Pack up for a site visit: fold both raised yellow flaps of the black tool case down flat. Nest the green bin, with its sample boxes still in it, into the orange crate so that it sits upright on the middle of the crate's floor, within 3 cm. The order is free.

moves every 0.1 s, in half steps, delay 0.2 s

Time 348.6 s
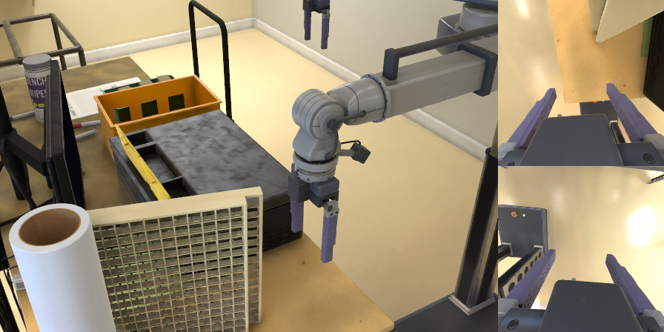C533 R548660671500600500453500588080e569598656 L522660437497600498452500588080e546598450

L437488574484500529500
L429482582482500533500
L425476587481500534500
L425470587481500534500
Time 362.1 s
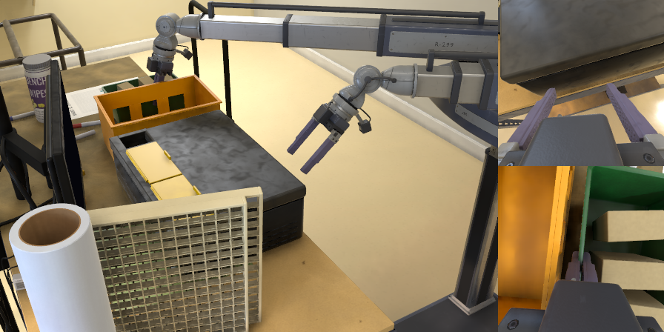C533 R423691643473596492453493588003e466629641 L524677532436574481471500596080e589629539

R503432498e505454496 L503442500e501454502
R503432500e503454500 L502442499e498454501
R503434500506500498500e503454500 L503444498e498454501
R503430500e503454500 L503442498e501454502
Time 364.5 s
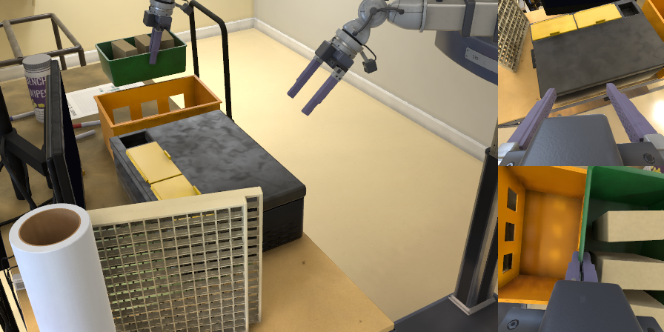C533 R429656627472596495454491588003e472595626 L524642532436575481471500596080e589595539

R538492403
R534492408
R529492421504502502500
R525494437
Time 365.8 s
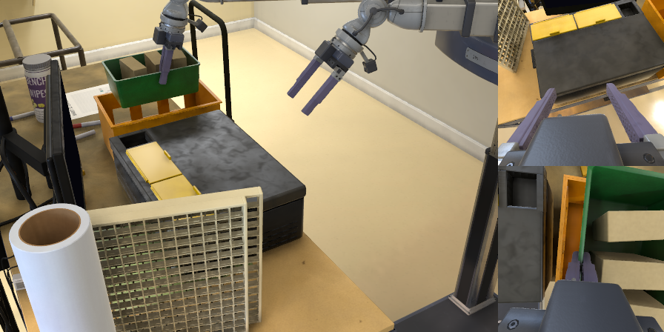C533 R439656597472596495457491590003e482596599 L523642532436575481471500596080e589596539

R503536500e498540501 L504542499e498540501
R504548499e494546499 L504552499e496546501
R504550499e496548498 L503556498e494548499
R503550498505502504500e496546498 L503554498e494546499
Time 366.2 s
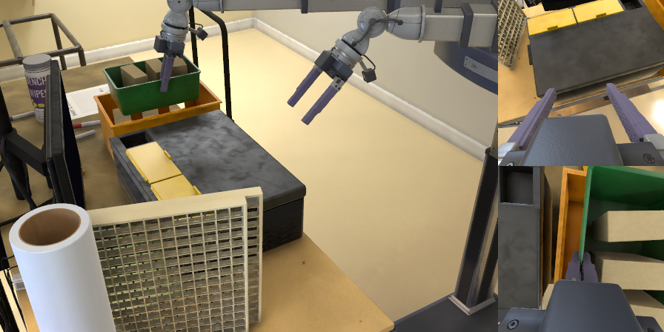C533 R439664597472596495457492590003e482603599 L524651532437575481471500596080e589603539

R504550499e499546498 L503552498e497546500
R504548499e500546500 L504550499e498546501
R503550500e498546501 L504552499e498546501
R503548500e498546501 L504550499e498546501
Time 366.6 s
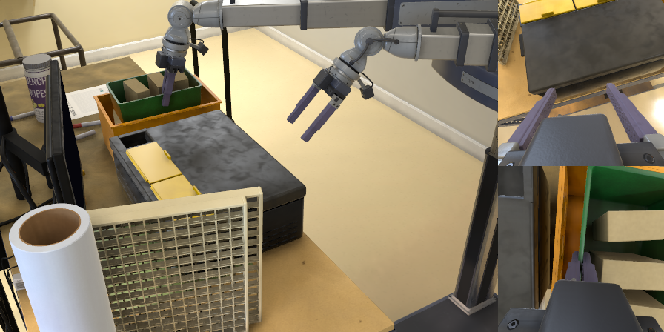C533 R439674597473596496457492590003e482613599 L523661532437576481471500596080e588613539

R504550499e500546500 L503550498e498546501
R504548499e500546500 L503550498e498546501
R504548499e500546500 L504550499e498546501
R503548500e498546501 L504550499e498546501
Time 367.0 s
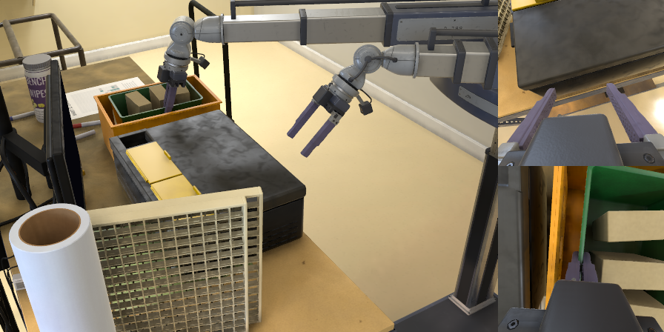C533 R439684597473596496457492590003e482623599 L524671532437576481471500596080e588623539

R503548500e500546500 L504548499e498546501
R503544500e501546502 L503546498e501546502
R504534499e508544501 L503536498e504544502
R504520499e506530501 L504522499e504530502
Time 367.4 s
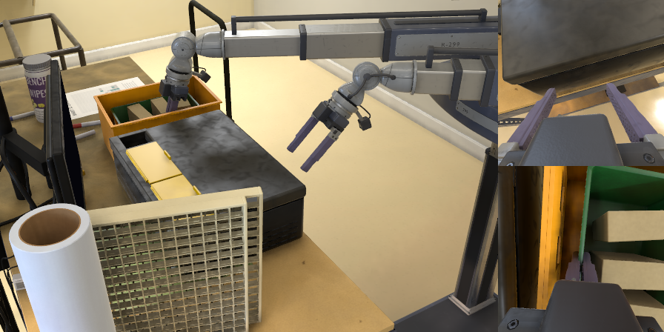C533 R439694597472596496457492590003e482633599 L524681532437575481471500596080e588633539

Re500512500 L504508499e501512502
L502500499e501504502
Le498502501
hold
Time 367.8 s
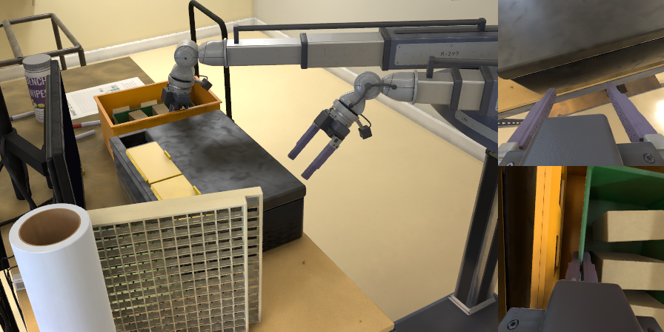C533 R439697597471596496457491590003e482637599 L524684532436574481471500596080e589637540

hold
R502492499504500502500 L502498499
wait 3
R502498499500500500510 L502498499
hold
hold
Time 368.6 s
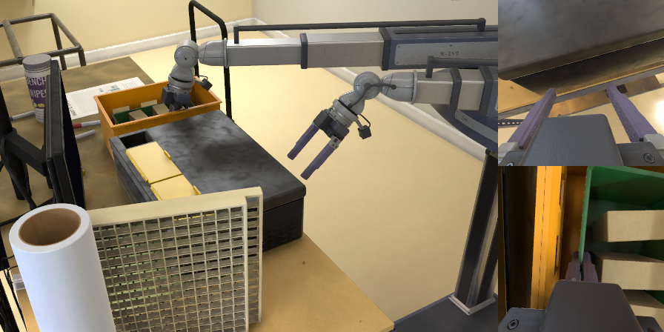C533 R439697597471596495457491590003e482637599 L524684532436574481471500596080e589637539

hold
hold
hold
hold
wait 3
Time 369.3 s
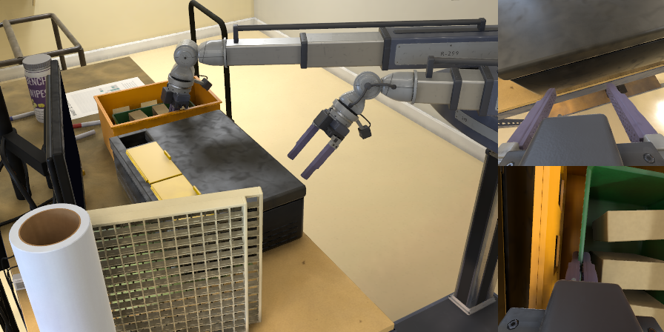C533 R439697597471596495457492590010e482637599 L524684532436574481471500596080e589637540

hold
R502496499
hold
hold
hold
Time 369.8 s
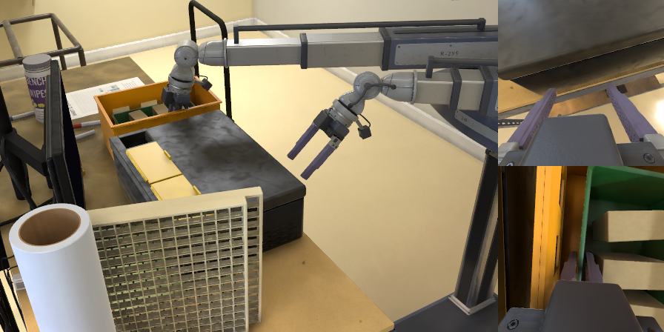C533 R439697597471596496457491590013e482637599 L524684532436574481471500596080e589637539

hold
R502490499e500492500 L502490499e500492500
R502476499e500480500 L502478499e500480500
R502460499e500464500 L502462499e500464500
R502446499e504456502 L503448498e503456500
R502436499e508452501 L503438498e507452502
R503438498e508454501 L502440499e507454502
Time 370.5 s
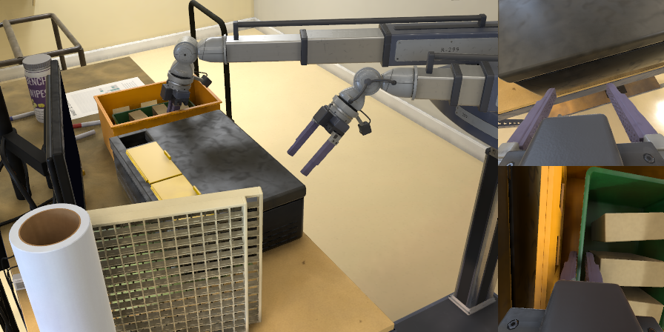C533 R439692597471596496457491590013e482631599 L524679532436574481471500596080e589631540

R503438498e506454501 L502442499e503454500
R502440499e501454502 L502444499e501454502
R502438499e501454502 L502442499e503454500
R502438499e501454502 L502444499e501454502
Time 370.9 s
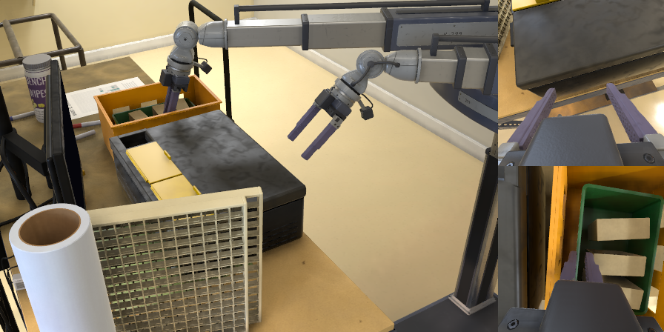C533 R439682597470595496458490590013e483621599 L524668532435573481471500596080e590621540

R502438499e501454502 L502444499e500454500
R502444499e496454501 L502450499e497454500
R502458499e492458499 L502462499e492458499
R502476499e493476500 Le494476499
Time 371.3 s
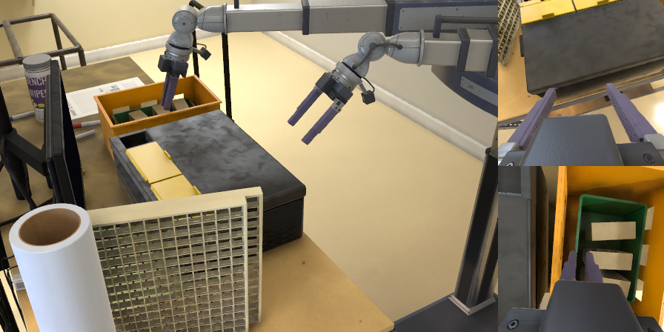C533 R439672597469595496458490590013e483611599 L524658532435573481471500596080e590611540

hold
hold
hold
hold
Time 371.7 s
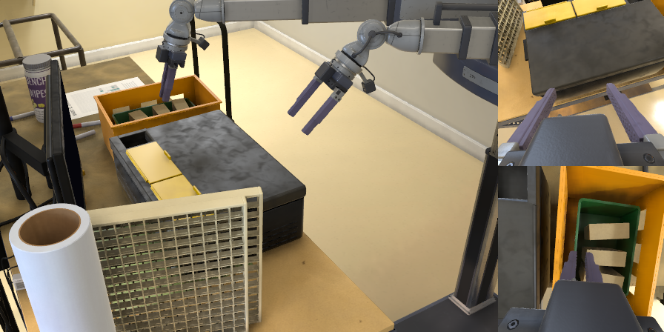C533 R439668597471596496457491590013e482608599 L524654532436574481471500596080e589608540

R508494497500500503540
R516492498498502507540
R529488499496504511540
R540484498493504515540
R552478496490504520540
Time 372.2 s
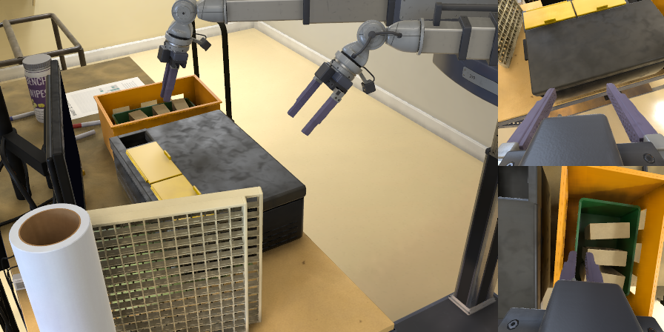C533 R441667597468595495459491591023e488608600 L524655532436574481471500596080e589608540

R560474498489506523540
R563470498488506524535
R562468496489506523500
R556470498491504522500
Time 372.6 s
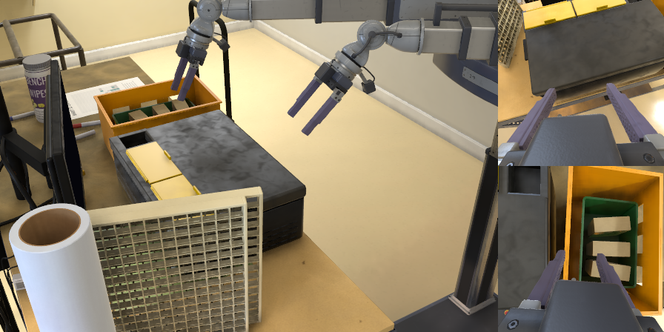C533 R452664596455589490463491593059e508608602 L524654532436574481471500596080e589608540

R549472496491504519500
R535478497492504513500
R523484498494502509500
L500498497
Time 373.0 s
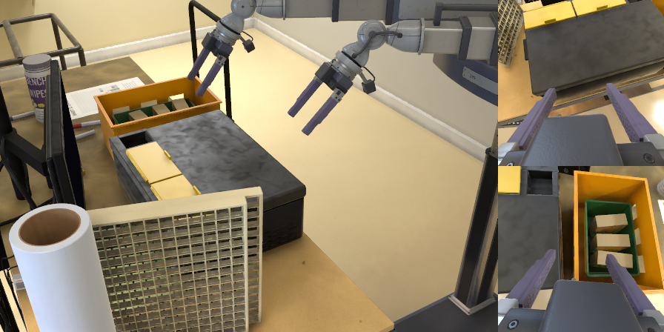C533 R462658596442580486467492594080e525608603 L524654532436574481471500596080e589608540

hold
R502498499
L502498499
hold
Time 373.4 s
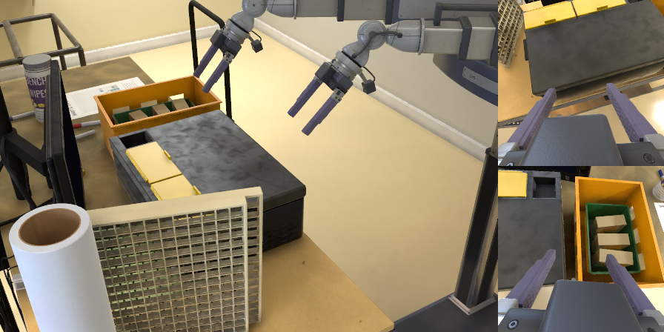C533 R464657596440578485468493594080e527608604 L524654532436574481471500596080e589608539

hold
hold
R502496496
hold
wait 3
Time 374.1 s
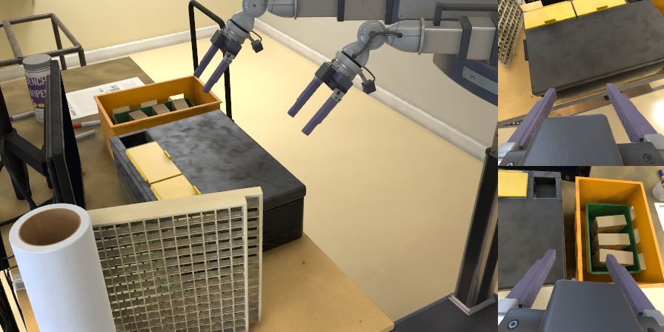C533 R464657596440578485468493594080e527608604 L524654532436574481471500596080e589608540

hold
hold
hold
hold
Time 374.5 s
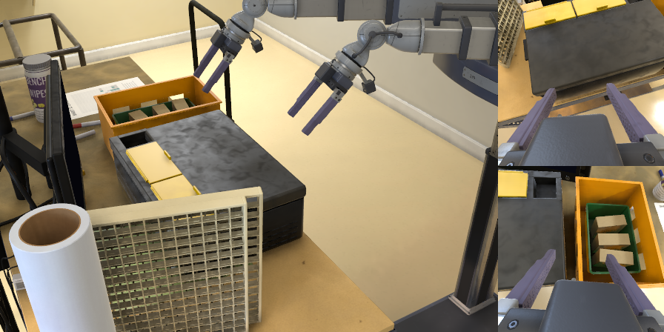C533 R464657596440578485468493594080e527608604 L524654532436574481471500596080e589608540

hold
hold
hold
hold
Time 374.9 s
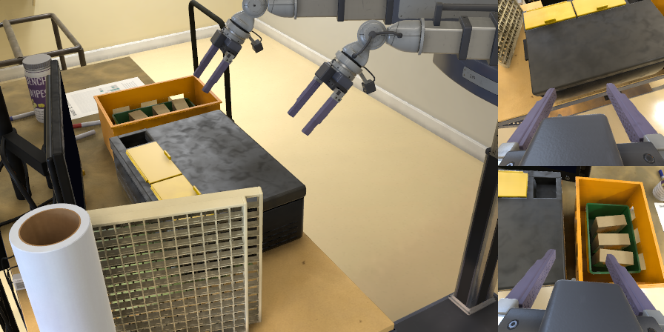C533 R464657596440578485468493594080e527608604 L524654532436574481471500596080e589608540

done
